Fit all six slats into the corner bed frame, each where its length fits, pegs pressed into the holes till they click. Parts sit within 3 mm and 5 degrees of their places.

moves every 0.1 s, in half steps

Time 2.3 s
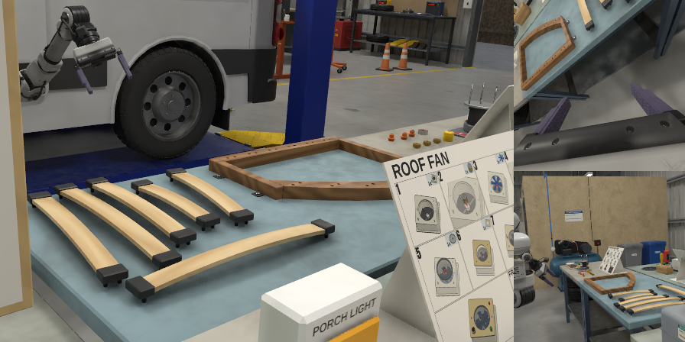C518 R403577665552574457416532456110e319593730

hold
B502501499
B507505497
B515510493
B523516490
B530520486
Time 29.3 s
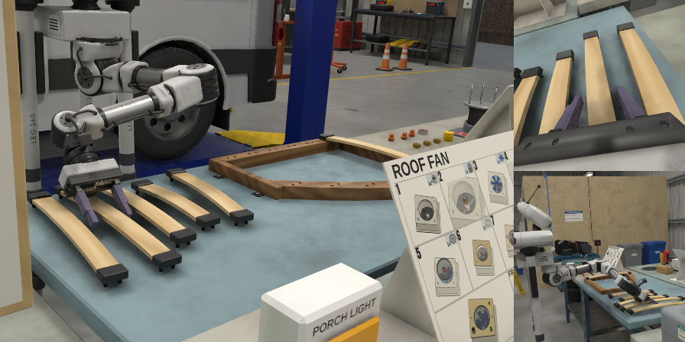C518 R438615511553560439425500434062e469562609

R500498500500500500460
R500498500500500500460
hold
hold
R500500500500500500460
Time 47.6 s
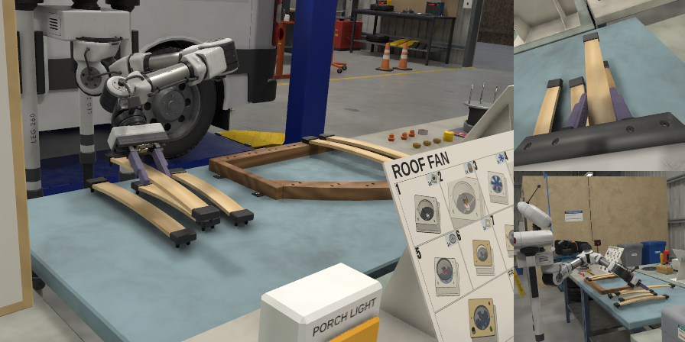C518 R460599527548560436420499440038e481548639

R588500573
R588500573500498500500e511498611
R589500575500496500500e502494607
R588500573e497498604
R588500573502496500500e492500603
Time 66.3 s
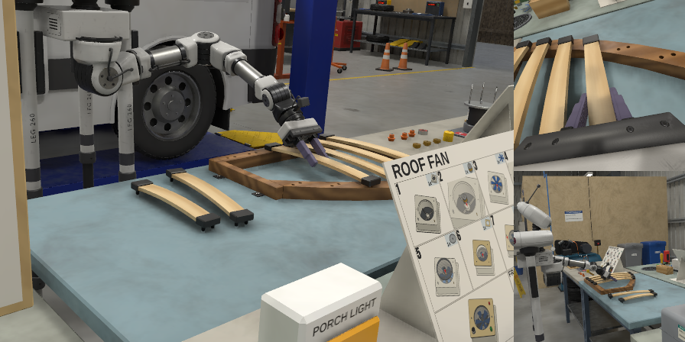C518 R551609611552560440425499434038e466552714

R500524500500500502500
hold
hold
R500514500
R500506500
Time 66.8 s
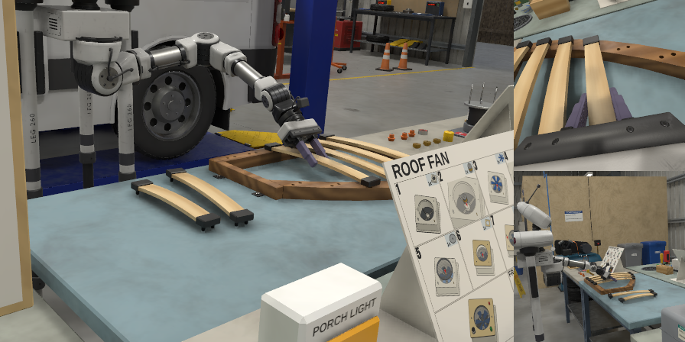C518 R551610611553560439425499434038e466553714

R500498500
R500492500
R500490500
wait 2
R500490500500500500514
hold
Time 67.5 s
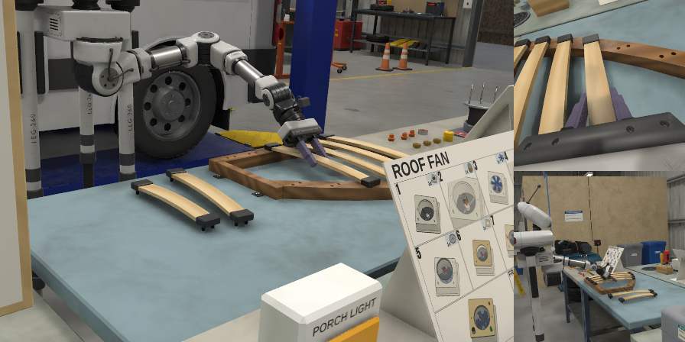C518 R551610611552561440425499434038e466552714

hold
hold
R500490500
hold
hold
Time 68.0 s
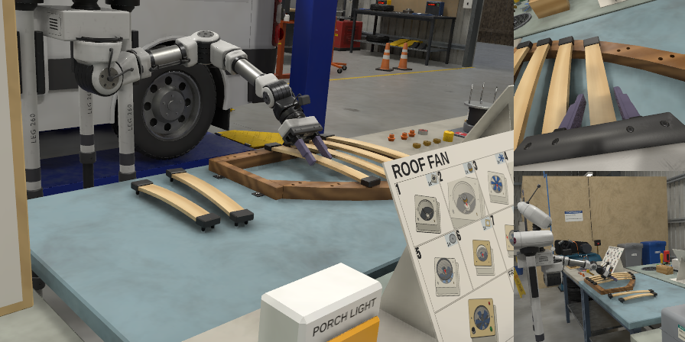C518 R551608611552561440425499434052e466551714

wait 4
R500502500
hold
hold
hold
R498476500
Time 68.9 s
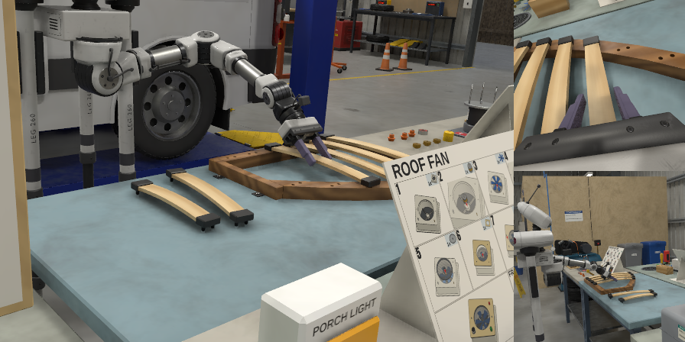C518 R551608611552561440425499434052e466552714

R493452496
R465446476e490454494
R437458454500500500510e491446488
R419476440500502500500e495458487
R414492437500504500500e503482487
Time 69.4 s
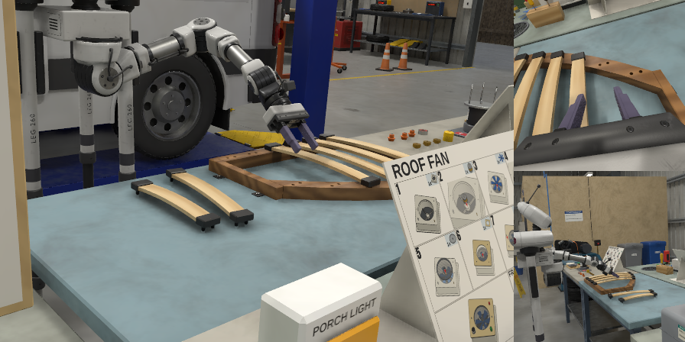C518 R540598603552561440425499434052e464542712

R412500435500504500500e509500487
R410500436500504500500e515508484
R410500436500506500500
R409500434500506500500
R410502436502506500500e526510465
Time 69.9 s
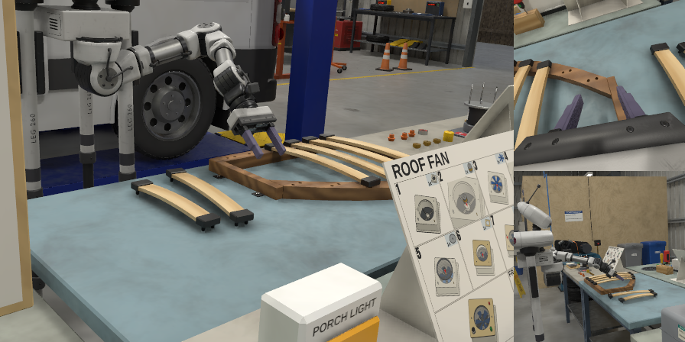C518 R515598584549561438422499438062e468544708

R409500434502508500500e526502456
R412498435502508500500e529502450
R412500435500506502500e531506441
R410502436500506502500e531506435
R410504436500506500500e530506429
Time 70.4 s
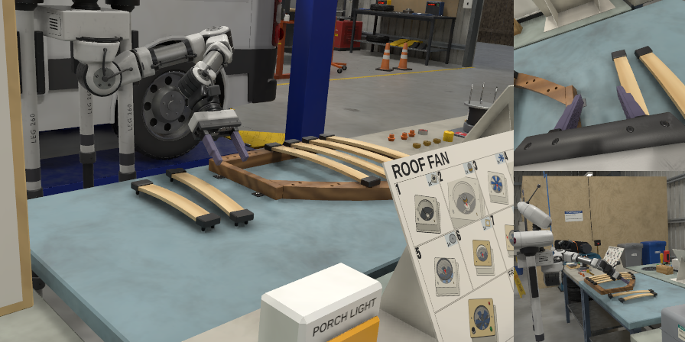C518 R492598567545562436418500443062e476545694

R420508442500506500500e527510427
R435516452500504500500e523512435
R460524471
R480528486
R493520496
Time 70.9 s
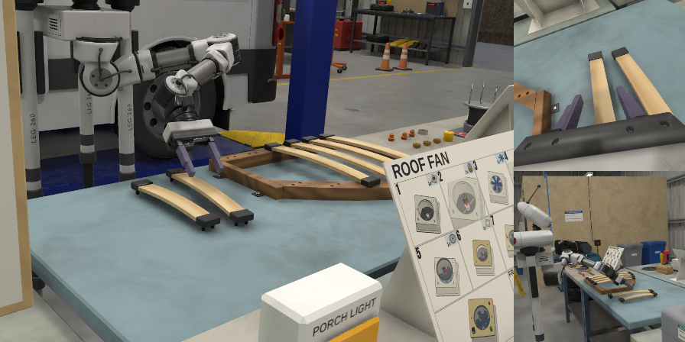C518 R480604558543562435417500445062e481549680

hold
R500502500
hold
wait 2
R503522497
R509542494
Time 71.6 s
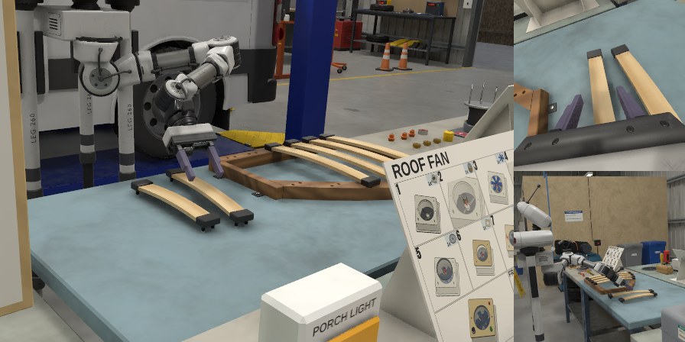C518 R480607557543562435417500445062e482551680

R508552492500500502500
R506544492e505524488
R505530495e504516491
R503518497
hold
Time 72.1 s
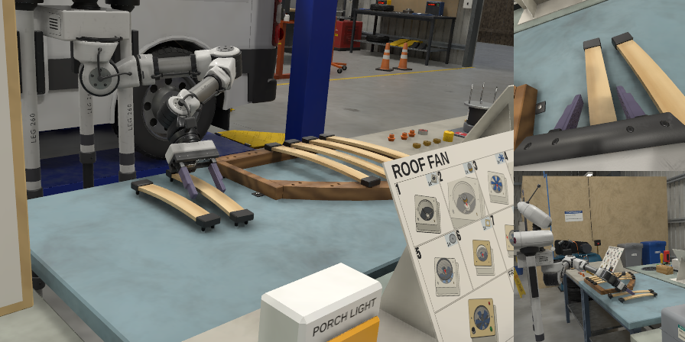C518 R482616556543563435417500445062e483558678

R500504500
hold
R500500500500500500460
R500500500500500500460
R500500500500500500460
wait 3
R500500500500500500460
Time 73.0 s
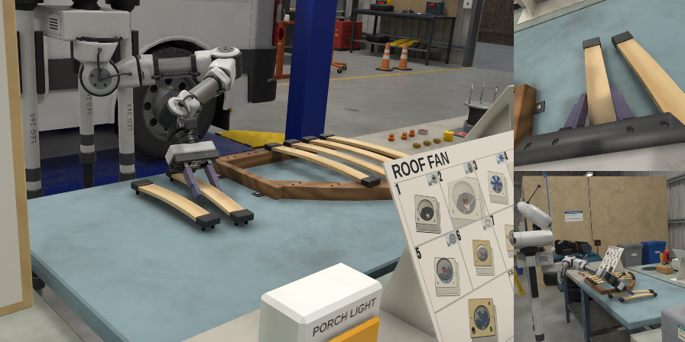C518 R482616556543563435417500445038e483558678

R500500500500500500490
R500500500500500500490
R500500500500500500490
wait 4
R500486500
R500470500
R502452501
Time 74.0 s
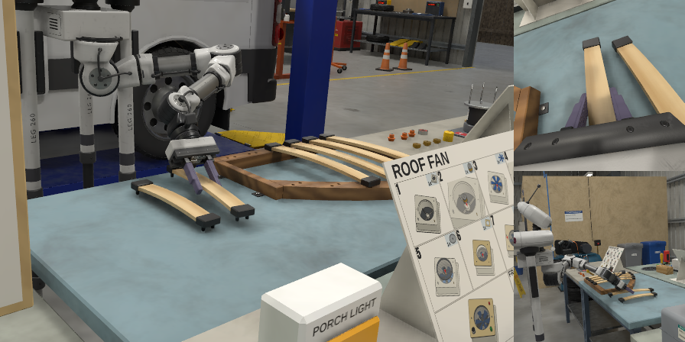C518 R482613556543563435417500445037e483556678

R503444505e488452511
R508448508
R510462508
R509482504
hold
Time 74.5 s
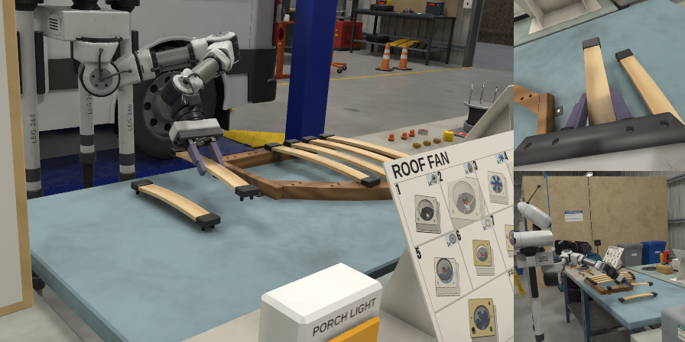C518 R484602557543563435417499445037e481548681

R500500502
hold
R503498503
R518492516
R537486534500498500500
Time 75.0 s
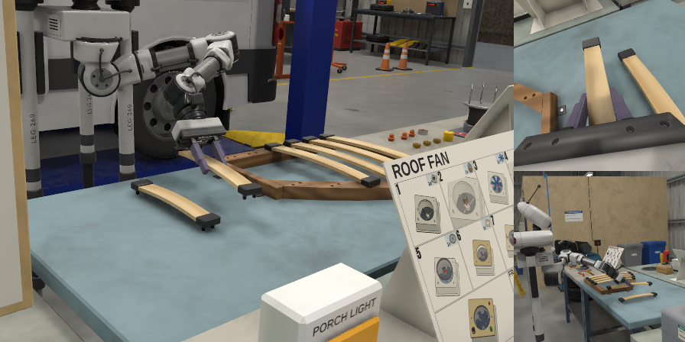C518 R485602559543563435417500445037e480548683

R561488553500494500500e478488561
R576492566500492500500e471484573
R584498574500492500500e466488572
R585498576500492500500e465492568
R585500576500492498500e465492560
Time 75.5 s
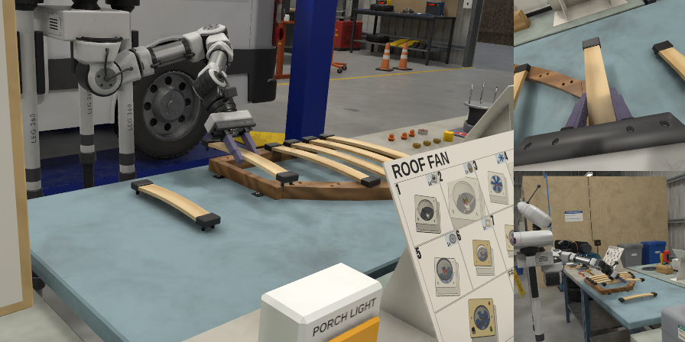C518 R504600575547562437420499440037e472545700

R585500576500492498500
R582500574500492500500
R584500574500492500500e470486536
R579502569500494500500e472482530
R569506563500496500500e480502528
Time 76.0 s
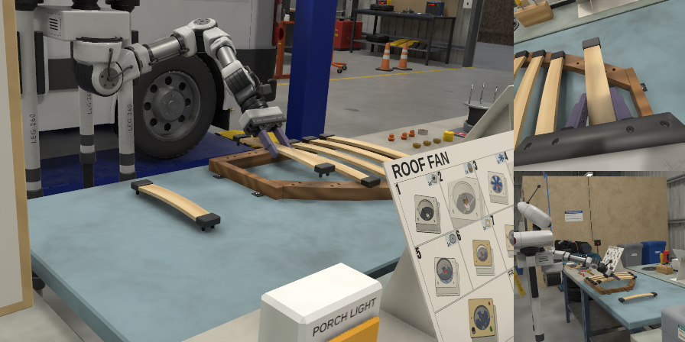C518 R527600597551562440424499435037e464542712

R553510547e492530525
R534516531e498532517
R518514514e501518506
R505510505e502510501
R500506502
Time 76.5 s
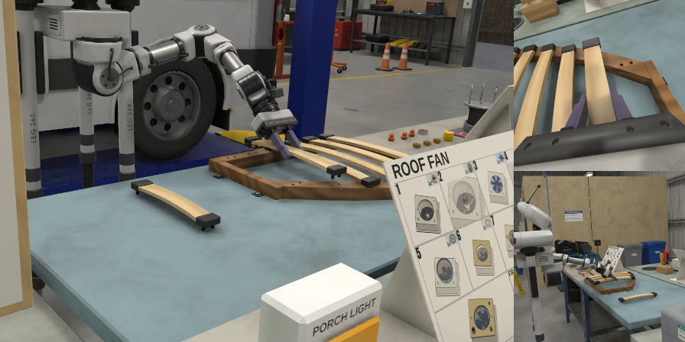C518 R533603602551562441425500434037e463547715

R498504500
R500502500
hold
R500500500
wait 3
R500506500
R502512500
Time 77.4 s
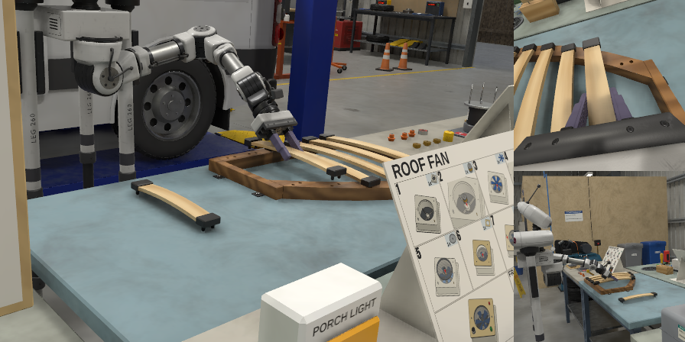C518 R533604602551562441425500434037e463548716

R502514500
R500514500
R500514500
R500516500
R500518500
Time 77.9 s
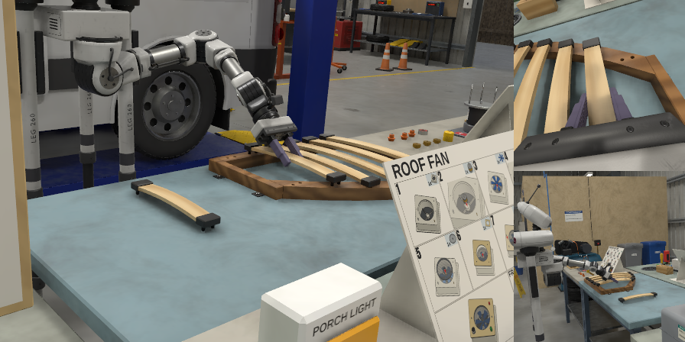C518 R533608602551562441425500434037e464551716

R500518500
R500512500
hold
hold
R500510500500500502500
R500516500
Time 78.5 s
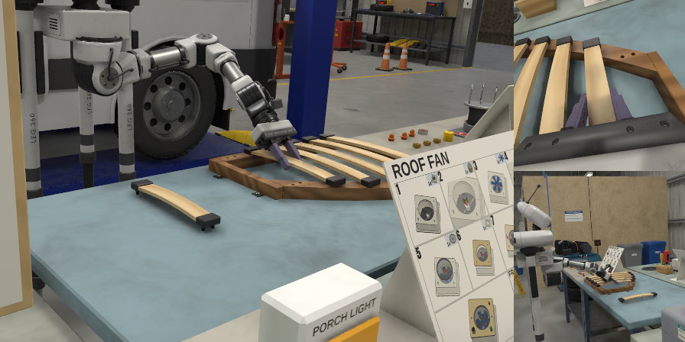C518 R533610602552562441425500434037e465553716

R500518500
R500522500
hold
hold
R500514502
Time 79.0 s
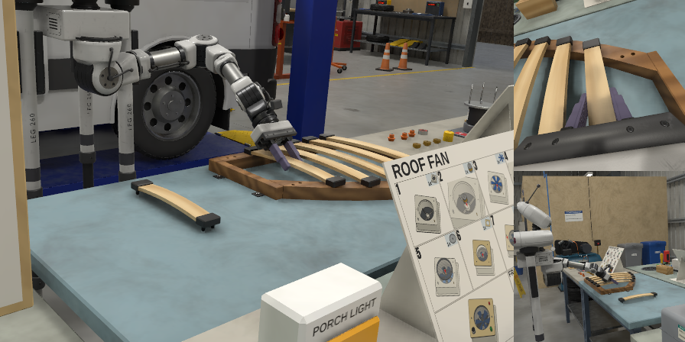C518 R533611602552561440425500434037e465555716

R500506500
R500498500e499482496
R500492500
hold
R500490500
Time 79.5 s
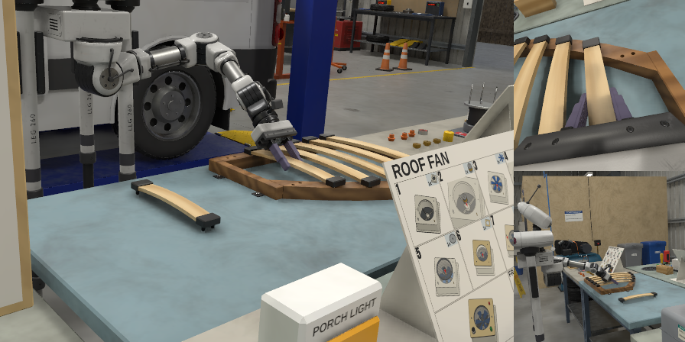C518 R533611602551562441425500434038e465552716

hold
hold
R500490500500500500514
hold
hold
hold
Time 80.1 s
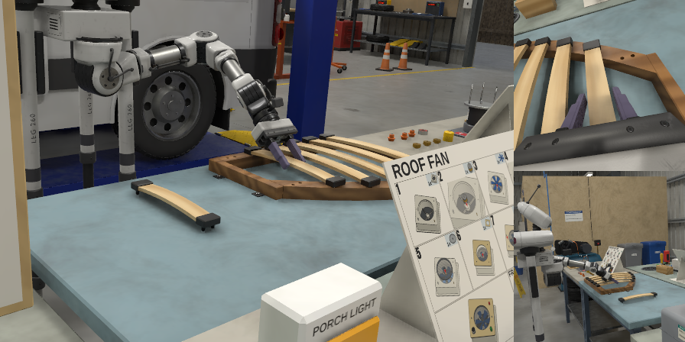C518 R533609602551562441425500434052e465551715

hold
hold
hold
hold
R498476499
R490452494
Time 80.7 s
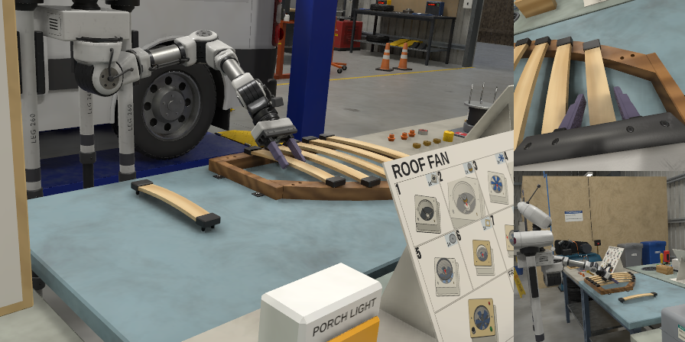C518 R533608602551562441425499434051e464550715

R466446471
R438460447500500500510e509480479
R421478431e521494468
R414490427e529506460
R414498427e535514450
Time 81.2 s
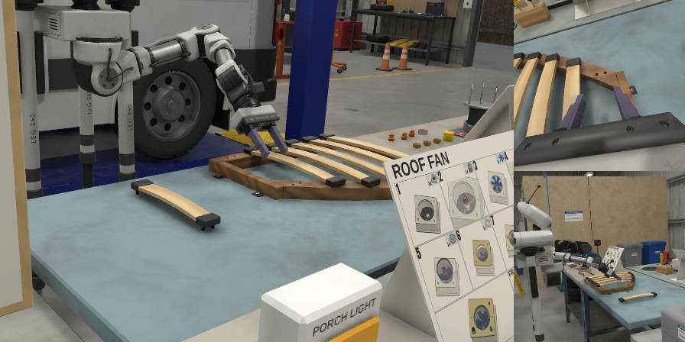C518 R518599589551563441425499434051e467546710

R414500427500498498500e538512445
R414500427e539508433
R413500425e540506420
R414500427e537502415
R414500427e534502403
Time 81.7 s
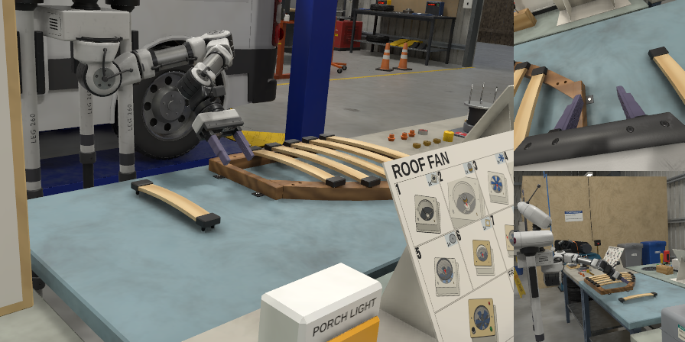C518 R498599571552562442425500433061e477548692

R414500427e528498398
R414500427500498500500e524496389
R414502427e519498384
R416502426e510498382
R424506432e502500390
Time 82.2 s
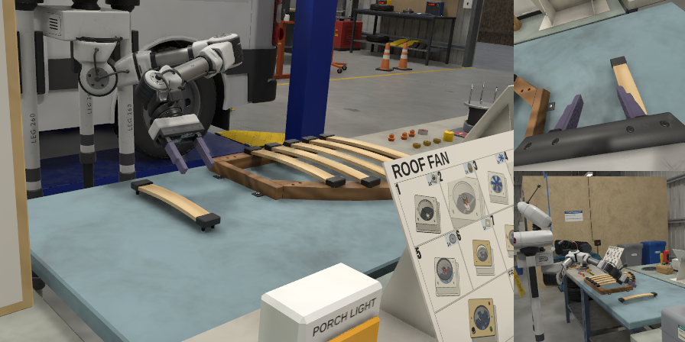C518 R476599552553562442426500433061e483548663

R433514445e497506404
R456522464e499512436
R479528482e500516467
R495520495e501512489
R498510499e501506498
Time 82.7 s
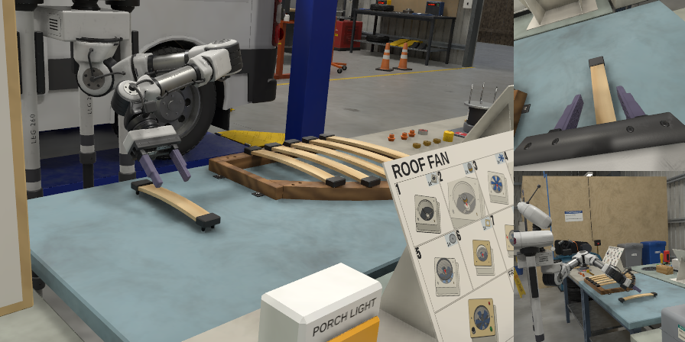C518 R464604541553563442426500433061e483550648

hold
hold
hold
R503520497
R507542494
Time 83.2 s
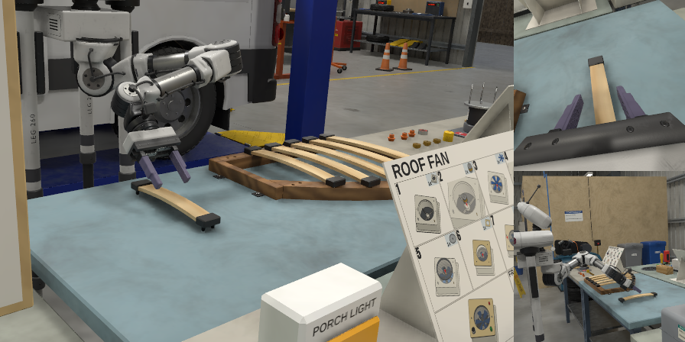C518 R464606541553563442426500433061e483551648

R506550492500500502500
R506544492
R503532495
R501520496
hold
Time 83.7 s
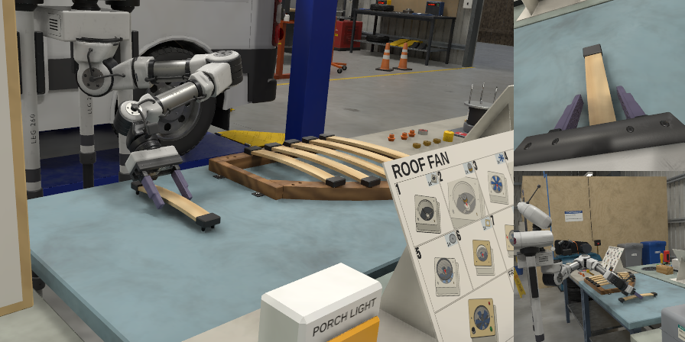C518 R465616539552563443426500433061e484558646

R502502500
hold
R502500500500500500460
R500500500500500500460
R500500500500500500460
hold
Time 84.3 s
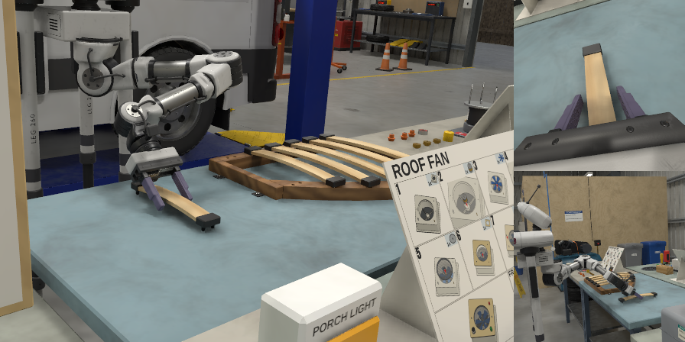C518 R465616539552563442426500433061e484558646

hold
R500500500500500500460
R500500500500500500462
hold
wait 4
R500486500e498484500
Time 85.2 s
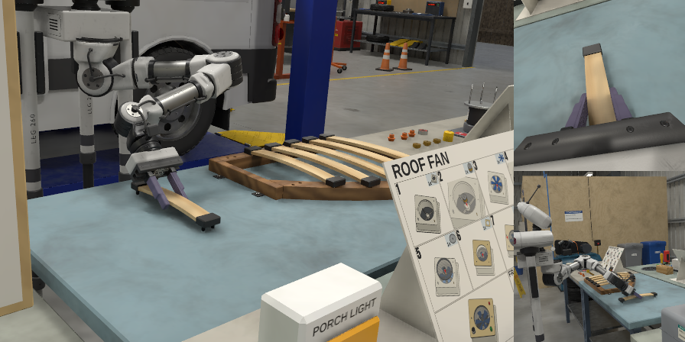C518 R465616539552563442426500433037e484558646

R500470500
R501450504
R503444505
R508448508
R511464510
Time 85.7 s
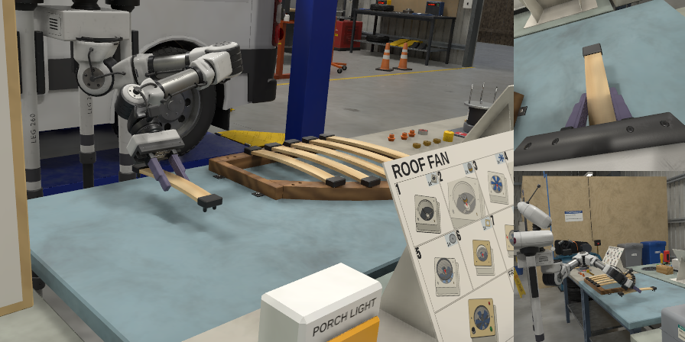C518 R466605540552563442426500433037e483551649

R508482506
R502494501
hold
hold
R515494517e500490525
R531488535e501486553
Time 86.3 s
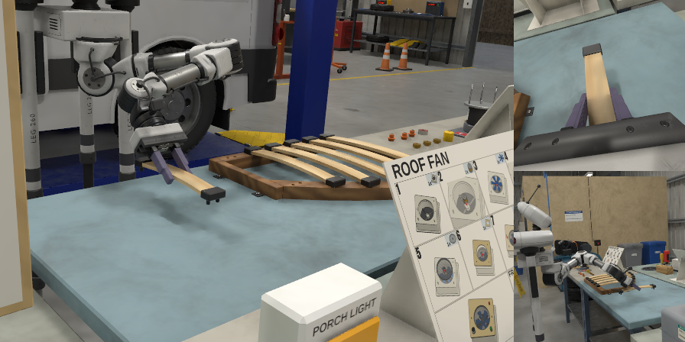C518 R467602541552563442426500433037e483549652

R551488555e500488582
R560492569
R568496576
R569498578500502500500e483498615
R571500577e476498611
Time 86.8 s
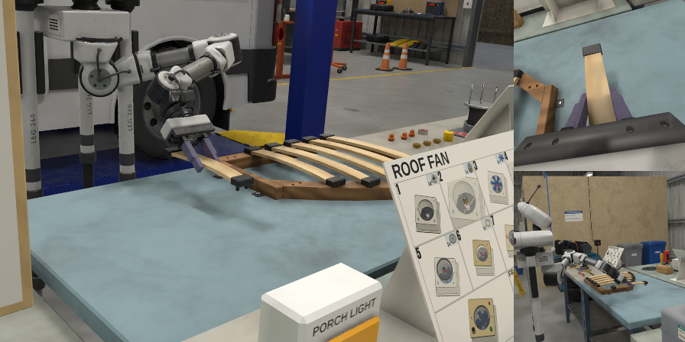C518 R481600558552563442426500433037e481548678

R571500577e471500606
R569500578e465500599
R569500578e460494594
R571500577e457494585
R570502575500502500500e455494577
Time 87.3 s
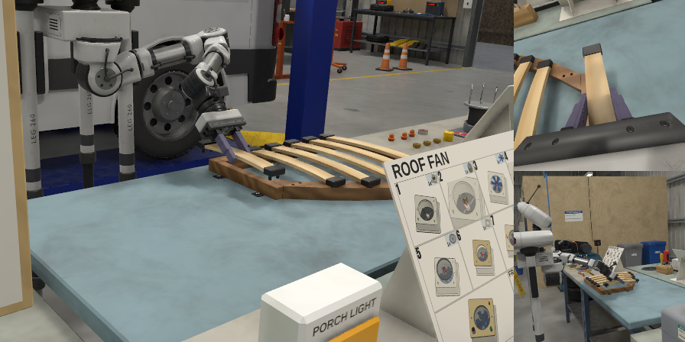C518 R499600578551563442425499434037e472547703

R565504570e458494564
R557506562e464496548
R540512546e475498533
R526516531
R514514515
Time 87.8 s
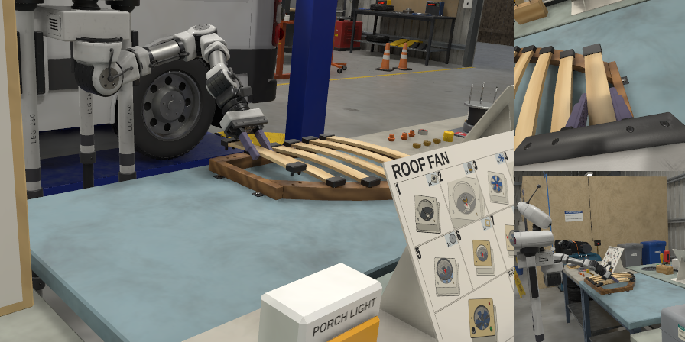C518 R513603594551563441424499435037e464547715

R505510505
R500506500
hold
R500502500
hold
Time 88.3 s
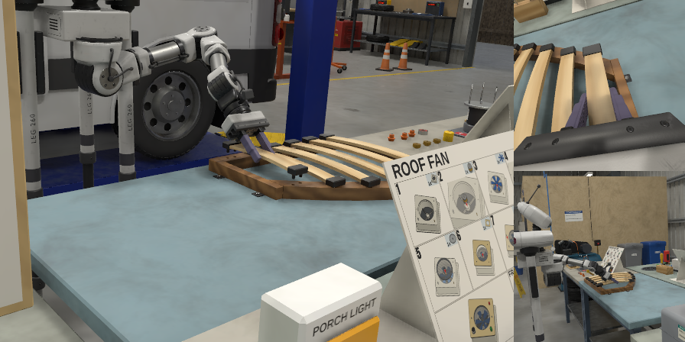C518 R514604595551563441425500434037e464548715

hold
hold
R500504500
R500510500
R500514500
R500514500
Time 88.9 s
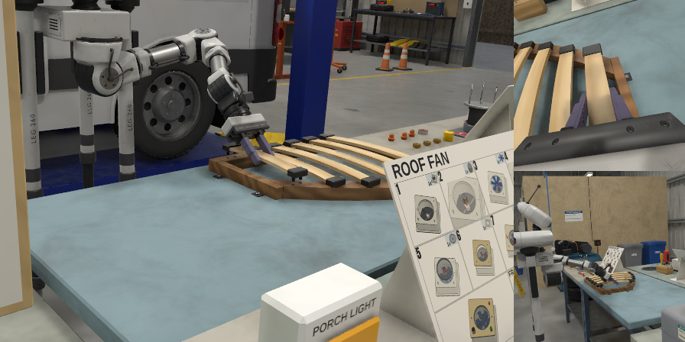C518 R514606595551563441425499434037e464550715

R500516500
R500516500
R500518500
R500518500
hold
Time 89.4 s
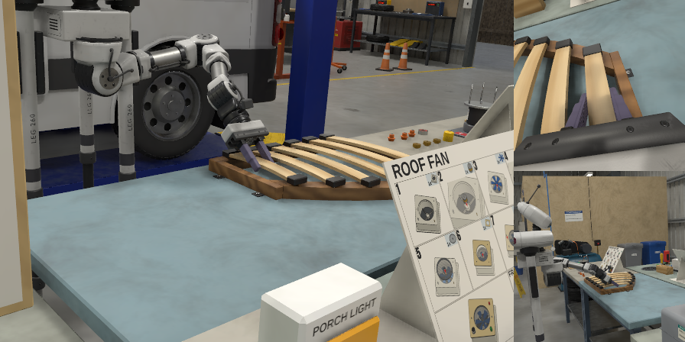C518 R514611595551563441425500434037e465554715

hold
R500510500
R500514500
R500518500500500502500
R500520500
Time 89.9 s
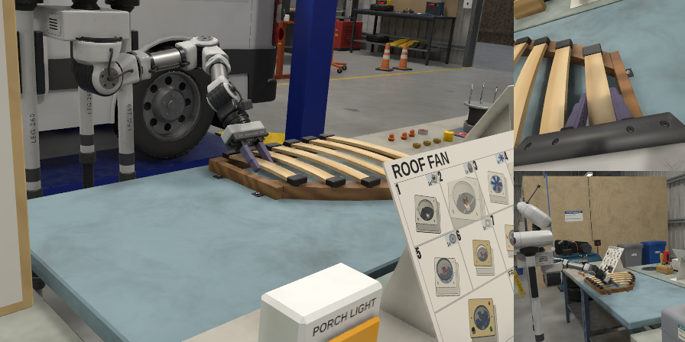C518 R514611595551562441425500434037e465555716

hold
R500518502
R500512502
R500506502e500488498
R500498502e499482496
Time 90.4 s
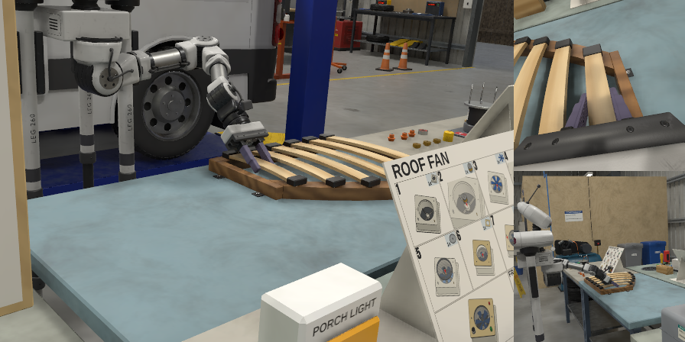C518 R514611595551562441425500434037e465555716

R500492500e499480496
hold
R500490500
hold
hold
R500490502500500500514
